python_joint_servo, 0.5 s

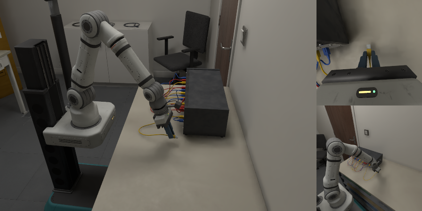R joints 20 17 121 12 21 -22, 543 -154 49, 35 -4 -94, -13 -99 0, 12. Torso joints 370. Base. Camera 629 -1067 745, -13 85 -51, 99 15 -1
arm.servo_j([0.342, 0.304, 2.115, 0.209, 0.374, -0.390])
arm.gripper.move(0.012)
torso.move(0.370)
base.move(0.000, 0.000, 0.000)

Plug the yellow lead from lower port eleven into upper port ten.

arm.servo_j([0.197, -0.007, 2.323, 0.071, 0.574, -0.190])
arm.gripper.move(0.000)
